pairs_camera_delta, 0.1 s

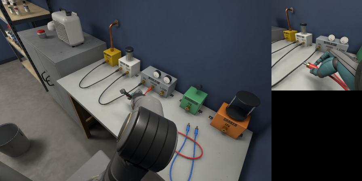R -28 36 768, -55 28 79, 59 -54 60, 3, tips 14 29 105, 13 51 106, 5 38 52. Base. Camera 651, 3 -72 -69

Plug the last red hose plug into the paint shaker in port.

position x=+35 y=+14 z=-14 rotation rx=+0.2 ry=+5.6 rz=+5.0 grip=-3 thumb thumb_x=+1 thumb_y=+11 thumb_z=-4 index index_x=+2 index_y=-12 index_z=-4 middle middle_x=+0 middle_y=+0 middle_z=+0 | base forward=+0 left=+0 turn_left=+0.0
